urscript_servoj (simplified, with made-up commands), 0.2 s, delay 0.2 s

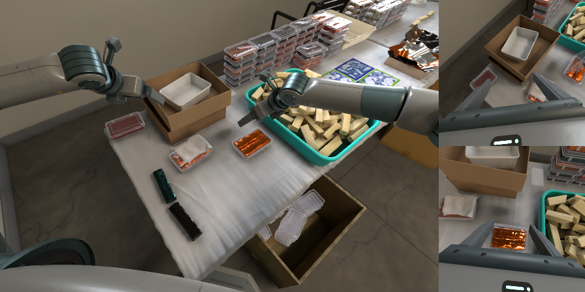R joints 81 23 -100 90 -114 47 28, 716 19 155, 36 39 -85, 74 -67 0, 99. L joints 67 71 -69 130 -129 77 64, 593 381 282, 59 4 -81, 7 -100 0, 119. Torso joints 775. Base. Head 13 53. Camera 128 18 732, 59 13 -80, 22 -98 0
right: servoj([1.4092, 0.3993, -1.7430, 1.5689, -1.9905, 0.8220, 0.4957])
right: rq_move(58)
left: servoj([1.1613, 1.2422, -1.2026, 2.2739, -2.2498, 1.3415, 1.1183])
left: rq_move(19)
set_torso([0.775])
set_base([0.000, 0.000, 0.0000])
set_head([0.2203, 0.9215])

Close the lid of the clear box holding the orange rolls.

right: servoj([1.3224, 0.5317, -1.7950, 1.7162, -2.1570, 0.7670, 0.5846])
right: rq_move(60)
left: servoj([1.1602, 1.2421, -1.2034, 2.2719, -2.2508, 1.3400, 1.1175])
set_base([0.000, 0.000, 0.0001])
